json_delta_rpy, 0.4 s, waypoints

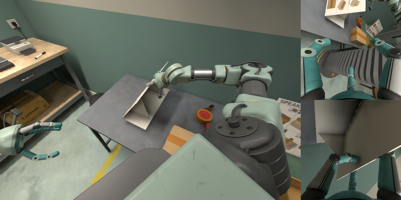R 520 -422 279, 69 -6 -72, 70 30 64, 47, tips 0 12 130, 35 22 146, -30 28 146. L 463 108 337, -22 -84 -50, -12 -48 87, 111, tips 0 64 147, 55 -32 146, -55 -31 147. Base. Head -38 48. Camera 88 -50 762, 52 -41 -74, -62 -79 0

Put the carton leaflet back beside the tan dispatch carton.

{"right": {"position": {"x": 15.4, "y": 16.9, "z": 1.3}, "rotation": {"roll": 0.1, "pitch": -0.4, "yaw": 24.5}, "grip": 0.31, "thumb": {"thumb_x": 0.0, "thumb_y": 12.2, "thumb_z": -13.0}, "index": {"index_x": -5.8, "index_y": -15.2, "index_z": -3.1}, "middle": {"middle_x": -2.7, "middle_y": -12.1, "middle_z": -0.6}}, "left": {"position": {"x": 0.0, "y": 0.5, "z": -0.7}, "grip": 0.77, "thumb": {"thumb_x": 0.0, "thumb_y": -1.0, "thumb_z": -0.1}, "index": {"index_x": 0.3, "index_y": 0.2, "index_z": -0.4}, "middle": {"middle_x": -0.6, "middle_y": -0.5, "middle_z": -0.1}}, "base": {"forward": -0.2, "left": -0.2, "turn_left": 0.1}, "head": {"pan": 0.2, "tilt": 0.1}}
